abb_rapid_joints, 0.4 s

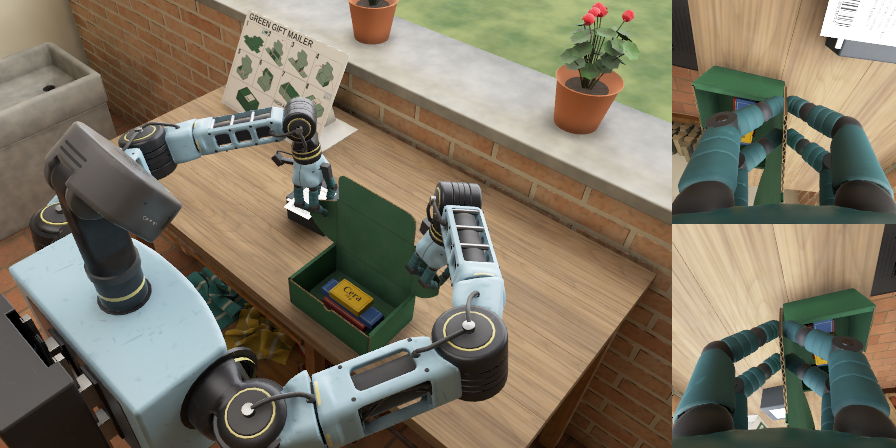R joints 101 35 -102 80 -75 78 55, 560 -148 176, 4 15 -99, -98 21 -1, 0, tips 19 -9 128, 19 5 127, -19 7 127, -19 -6 128. L joints 81 36 -73 83 -95 93 60, 554 149 175, 5 -15 -99, 97 24 1, 0, tips 19 7 129, 19 -5 129, -19 -7 129, -19 6 129. Torso joints 701. Base. Camera -116 -549 1045, 52 50 -69, 69 -72 0
T_ROB_R: MoveAbsJ [101.4,35.0,-102.2,79.7,-75.1,78.3,54.7], vmax, fine, tool0;
T_ROB_R: g_MoveTo 0.0;
T_ROB_R: Set_thumb [18.5,-8.7,127.6];
T_ROB_R: Set_index [18.6,4.6,127.1];
T_ROB_R: Set_middle [-18.6,6.6,127.4];
T_ROB_R: Set_ring [-18.6,-6.4,127.7];
T_ROB_L: MoveAbsJ [81.0,35.6,-72.6,82.6,-95.2,92.8,59.6], vmax, fine, tool0;
T_ROB_L: g_MoveTo 0.0;
T_ROB_L: Set_thumb [18.7,7.5,128.6];
T_ROB_L: Set_index [18.6,-5.5,128.6];
T_ROB_L: Set_middle [-18.6,-6.5,129.0];
T_ROB_L: Set_ring [-18.6,6.3,128.7];
Set_torso [701.3];
Set_base [0.0,0.0,0.0];

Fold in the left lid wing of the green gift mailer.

T_ROB_R: MoveAbsJ [103.7,37.9,-104.2,89.7,-77.1,74.8,94.4], vmax, fine, tool0;
T_ROB_R: Set_thumb [18.5,3.3,121.6];
T_ROB_R: Set_index [18.6,-16.0,114.2];
T_ROB_R: Set_middle [-18.6,-15.4,113.4];
T_ROB_R: Set_ring [-18.6,17.1,112.9];
T_ROB_L: MoveAbsJ [79.3,37.9,-71.6,91.8,-97.2,92.0,99.2], vmax, fine, tool0;
T_ROB_L: Set_thumb [18.7,-8.2,119.3];
T_ROB_L: Set_index [18.6,18.6,112.0];
T_ROB_L: Set_middle [-18.6,19.9,111.4];
T_ROB_L: Set_ring [-18.6,-19.0,112.0];
Set_base [0.0,0.1,0.0];
